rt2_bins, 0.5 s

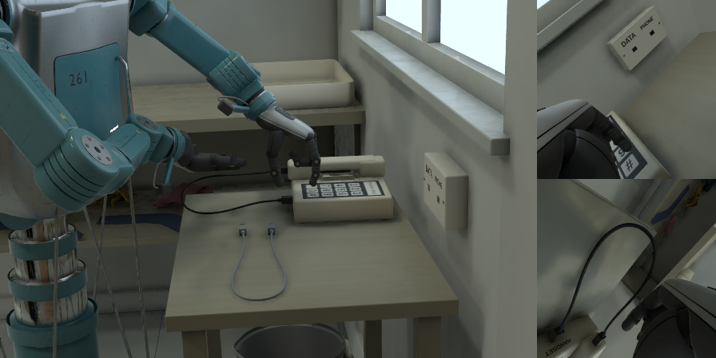R 329 180 95, 83 52 -19, -55 76 -34, 28, tips 15 17 124, 15 76 125, 6 44 74. L 459 155 81, 7 -9 -99, -98 -21 -5, 29, tips 15 -17 125, 15 -77 126, 6 -44 75. Base. Camera 991 -1257 511, -37 89 -27, 93 37 -4

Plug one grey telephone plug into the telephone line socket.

0 124 120 124 129 109 135 181 128 128 128 128 128 128 128 128 128 106 91 111 114 135 158 179 128 128 128 128 128 128 128 128 128 128 128 128
